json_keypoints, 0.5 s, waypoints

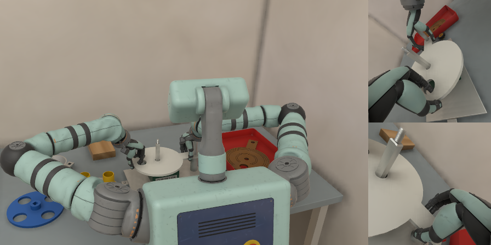R 536 -88 82, 1 0 -100, 100 8 1, 41, tips 13 12 105, 20 66 105, 5 66 105. L 510 107 82, 0 1 -100, -49 87 1, 10, tips 13 -24 104, 13 -54 106, 6 -38 53. Base. Camera -572 301 812, 84 -28 -45, -29 -95 5
{"right": {"points": [535.2, -88.9, 202.0, 506.0, -90.8, 81.7, 566.7, -85.9, 82.3], "thumb": [12.6, 12.2, 104.5], "index": [19.7, 66.0, 105.5], "middle": [5.0, 65.7, 105.3]}, "left": {"points": [510.2, 105.8, 202.1, 502.8, 119.8, 82.1, 517.6, 93.6, 82.0], "thumb": [12.9, -23.6, 104.1], "index": [13.1, -54.3, 105.6], "middle": [5.7, -38.3, 52.7]}, "base": [0.0, 0.0, 0.000]}

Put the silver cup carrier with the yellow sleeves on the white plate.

{"right": {"points": [530.7, -108.5, 295.7, 496.3, -115.5, 175.3, 567.1, -99.9, 176.0], "thumb": [12.6, 7.0, 104.5], "index": [19.6, 72.0, 105.4], "middle": [5.0, 72.0, 105.3]}, "left": {"points": [508.8, 144.8, 238.8, 490.4, 152.9, 118.7, 516.6, 121.1, 119.6], "thumb": [12.9, -16.0, 104.2], "index": [13.1, -62.8, 104.6], "middle": [5.2, -37.4, 60.3]}}
